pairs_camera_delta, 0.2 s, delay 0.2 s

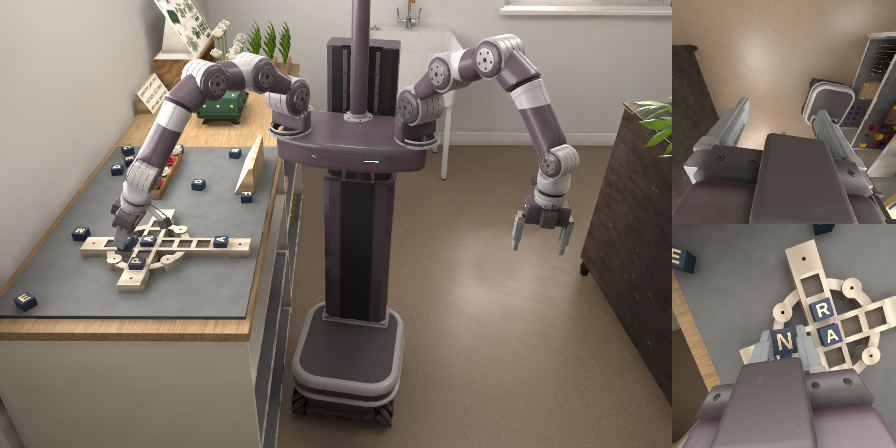R -544 36 1431, -44 65 61, 18 -61 77, 35. L 481 52 1331, 0 83 55, -98 -10 15, 94. Base. Camera 932, 0 -84 -55

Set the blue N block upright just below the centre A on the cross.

R: position x=+17 y=+13 z=-12 rotation rx=+0.2 ry=+0.3 rz=-0.3 grip=-10 | L: position x=+0 y=+0 z=+0 rotation rx=-0.1 ry=+0.0 rz=+0.0
